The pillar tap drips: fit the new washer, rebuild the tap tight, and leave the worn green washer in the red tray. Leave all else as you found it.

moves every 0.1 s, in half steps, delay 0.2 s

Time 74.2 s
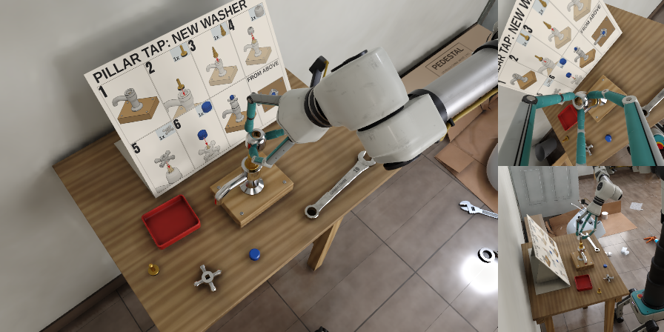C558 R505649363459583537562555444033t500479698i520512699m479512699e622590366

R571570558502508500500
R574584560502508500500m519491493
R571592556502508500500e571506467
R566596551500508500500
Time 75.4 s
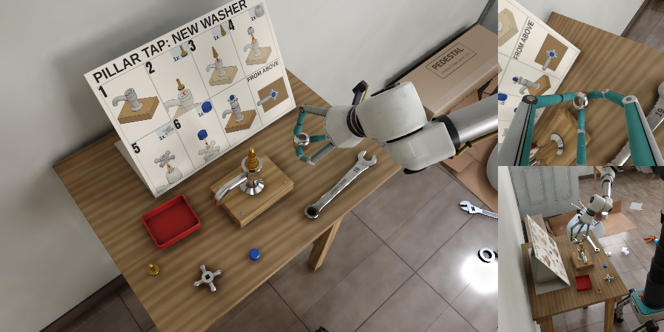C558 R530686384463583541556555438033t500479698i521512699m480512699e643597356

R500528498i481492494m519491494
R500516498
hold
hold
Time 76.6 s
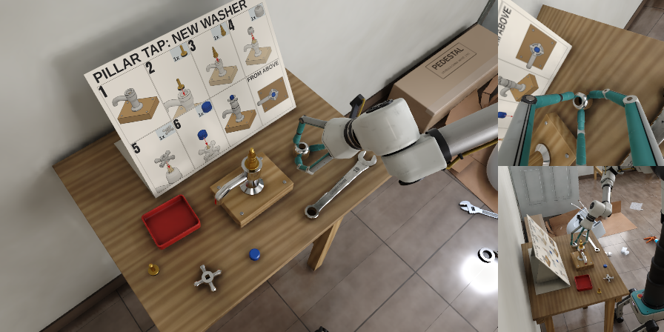C558 R531693385463583542556556438037t500477699i522513699m477513700e642600355

R499476496498502500500t500494500
R499458496498502498500m498501500
R503444493495502497500
R513436483490500492500t500499501
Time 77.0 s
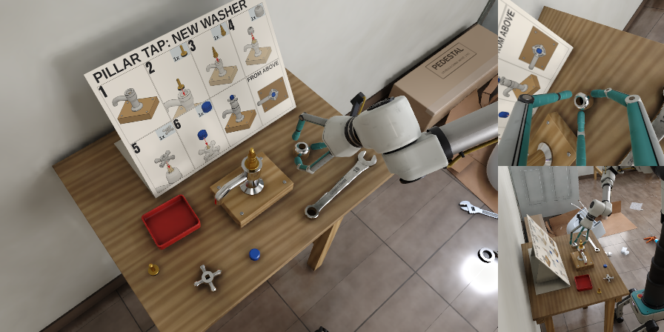C558 R531690385464584541555555438047t500471699i526515699m474515700e642598356

R527440471483500485500
R541448458475498476500
R550460449468498471500
R553472444466498467500
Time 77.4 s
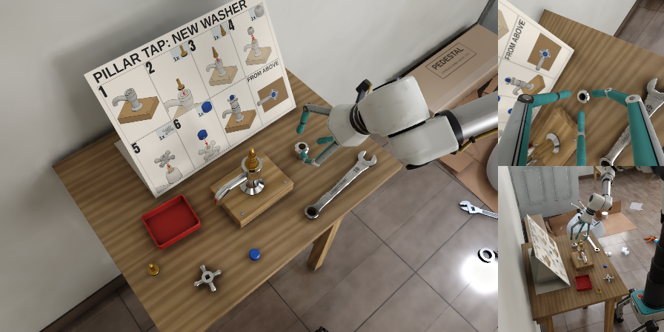C558 R535682381469589535559547434048t500470700i526515699m474515700e644592356

R555480442463498466500
R555488444466498467500e492466512
R551496446466496469500
R546506451471498475500
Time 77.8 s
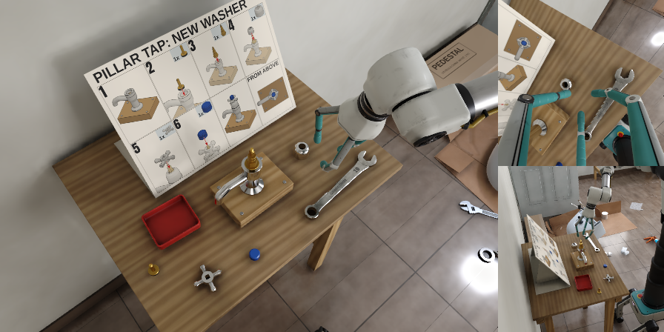C558 R544679372485597517565523428048t500470700i526515699m474515700e644587358

R539514457476498478500
R529520468483500483500
R517520481488500488500
hold
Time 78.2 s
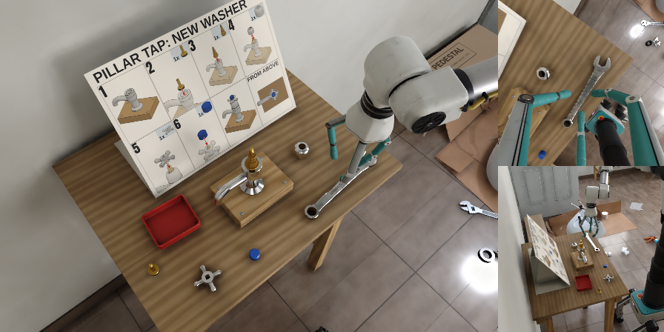C558 R552681364497600503568504427048t500470700i526515699m474515700e642585359

hold
R501502496
hold
hold
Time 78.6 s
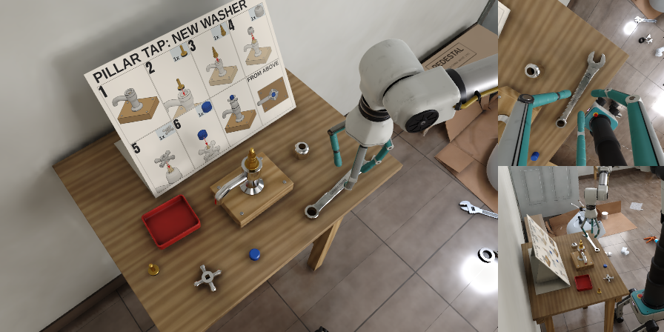C558 R553683363500600500568500426048t500470700i526515699m474515700e641585360

hold
hold
R500508498500498500500t500501500
R500520500t500506499i494497499m506496499
R502538500500496500500t500503500i498499500m502499500
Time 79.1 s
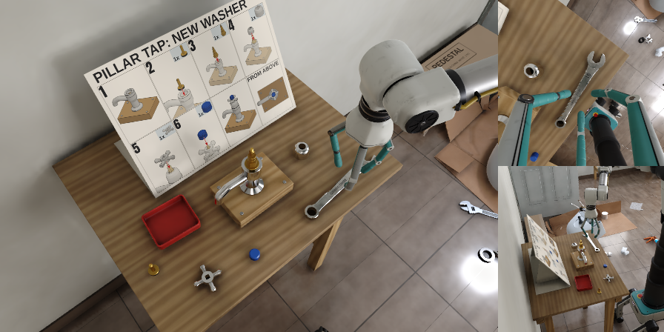C558 R553683363500600500568500427048t500470700i526515699m474515700e641586360

R502548500t500503499i497498499m503498499
R502550498502496500500t500499500i500500501m500500501
R500546498
R500536498
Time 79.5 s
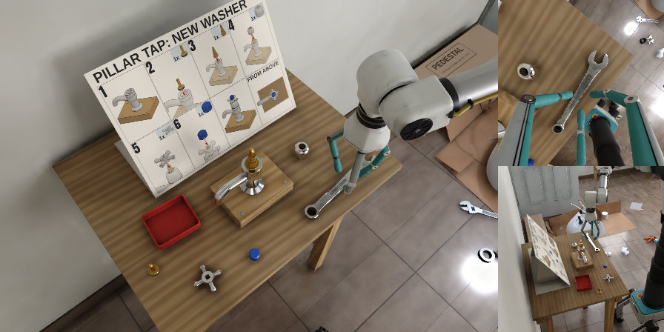C558 R554690363500600500569500428039t500474699i523513699m477513699e640588360

R500524498
Rm500500499
hold
hold
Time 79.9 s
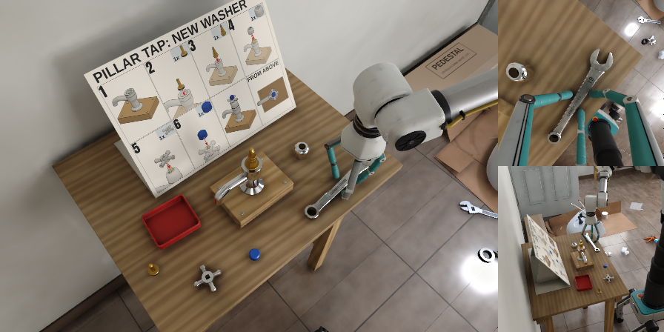C558 R554695363500600500570500428040t500473699i523513700m477513700e639591360

hold
Rt500504500i495497500m504498500
hold
Rt500504500
Rt500504500i495497500m503498500
Rt500504500m503498500
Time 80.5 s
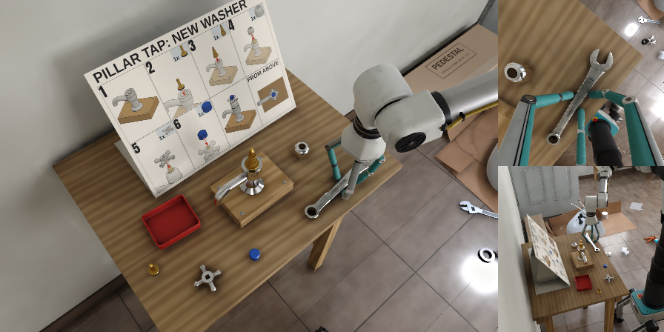C558 R554695363500600500570500428032t500477699i519511700m481511699e639591360

Rt500499500i495497500m503498500
Rt500499500i495497500m503498501
Rm503498501
Ri495497500m504498500
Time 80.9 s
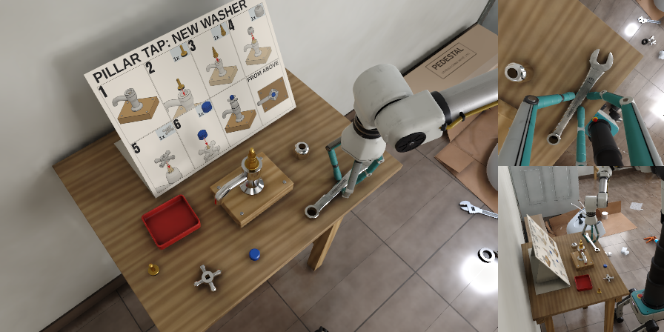C558 R554695363500600500570500428027t500478700i516510700m484509699e639591360

Ri495496500m505497500
Ri495496500m505497500
Ri495496500m500499500
Ri494496499
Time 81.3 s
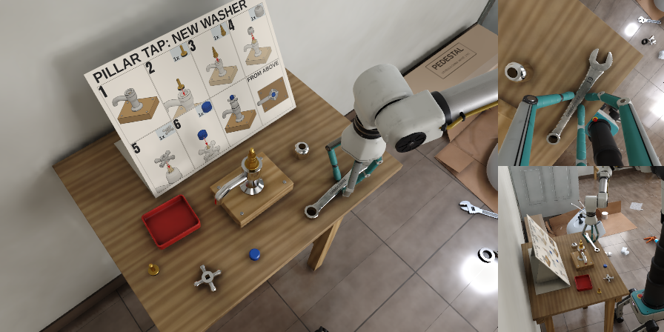C558 R554695363500600500570500428022t500477700i512508700m488507700e639591360

Ri494495499
Ri494495499
Ri495495499
Ri494495499
hold
Rt500516495i481487491m520489492
R497502496t500532488i463477477m538478479
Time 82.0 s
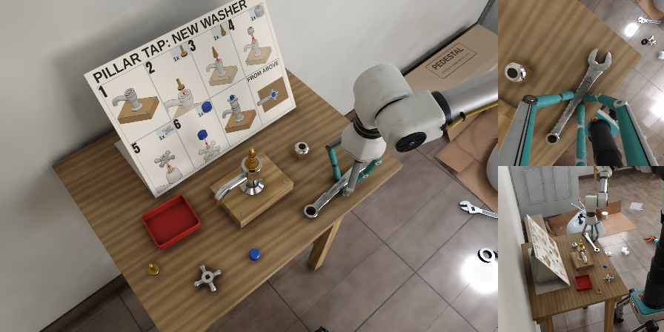C558 R554695363500600500570500428019t500476700i507506700m488507700e639591360

Rt500544480i454470464m547472467
Rt500538483i456471467m544474470
Ri456470466m544473469
R501504496t500537483i455469465m545472468
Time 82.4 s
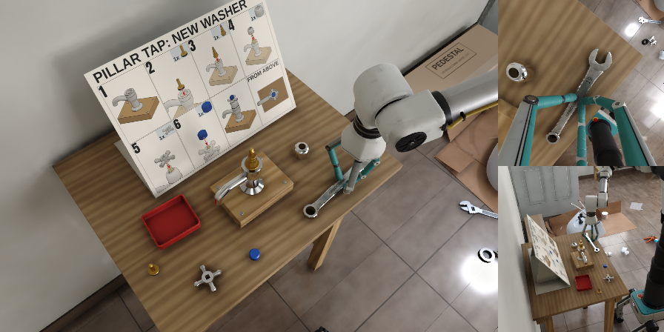C558 R554695363500600501570501428007t500484697i501505698m494505698e639591360

hold
R501506496
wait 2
R501500496
R499492496
R497476494
R492460491
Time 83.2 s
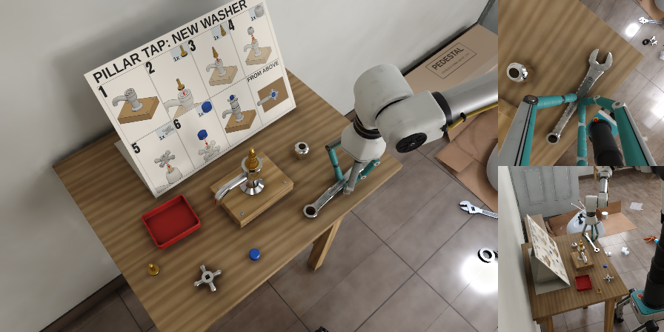C558 R554695363500600501570501428007t500484696i501505698m495505698e639591359

R477446484
R459442473500498500500
R436440463500496500500
R423440453500494500500
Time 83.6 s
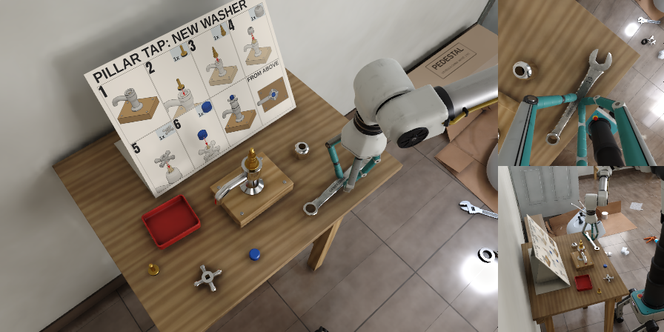C558 R552690362500600500570500428007t500484697i501505698m495505698e638589360

R407440443502492500500e420496530
R397440437502492500500e406494533
R391442434502492500500
R389444432502492500500
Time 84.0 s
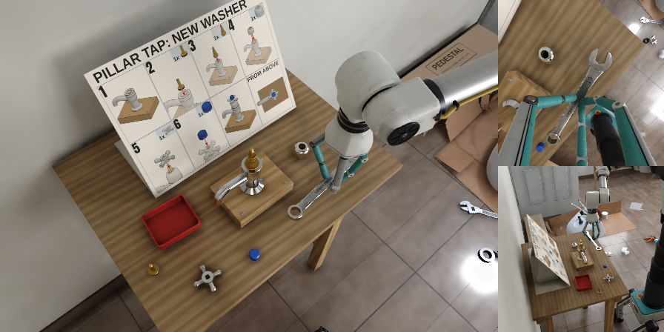C558 R539681355500600501572501431007t500484697i501505698m495505698e626589365

R387448433502490502500
R385450433502490502500
R383452433502490502500
R381454434502490502500
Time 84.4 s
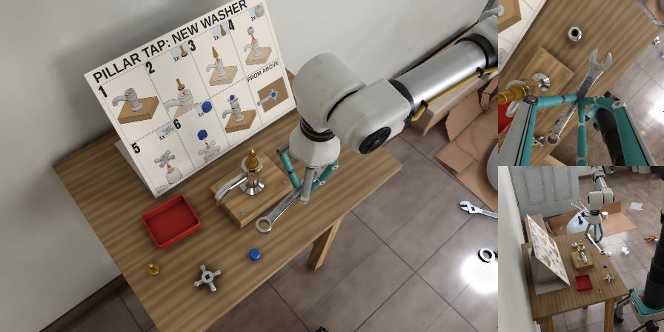C558 R522673345500600502575501434007t500484697i501505698m495505698e606589369

R381458436502492502500
R386464439502492502500
R393470448502494502500
R403480456
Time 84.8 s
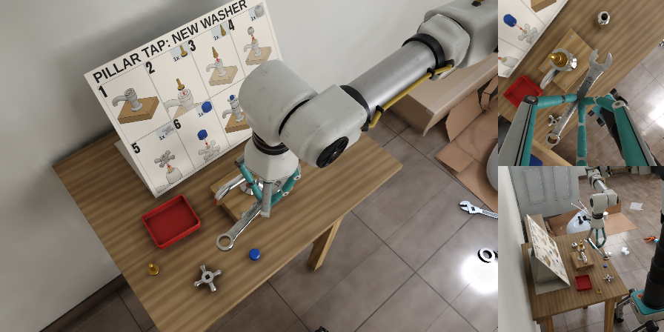C558 R503666335499600503579502438007t500484697i501505698m495505698e584588369

R422494475500496502500
R444506494
R471508507
R490506512
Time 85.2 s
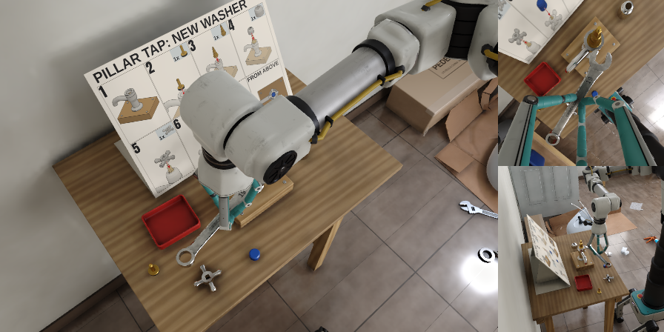C558 R488664330499600504580503440007t500484697i501505698m495505698e571588366

R500502510
R501500506502498500500
R500498500
hold
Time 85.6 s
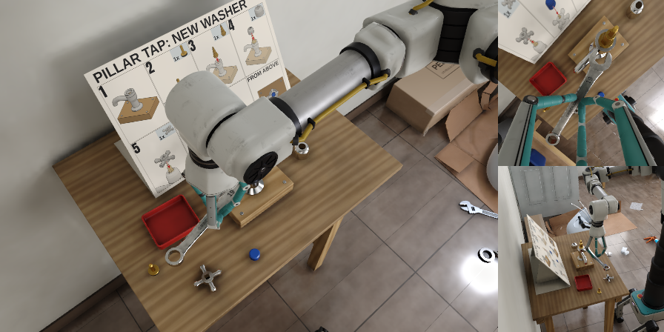C558 R485665332498600503580503441007t500484697i501505698m495505698e571589366

hold
hold
hold
R502498500
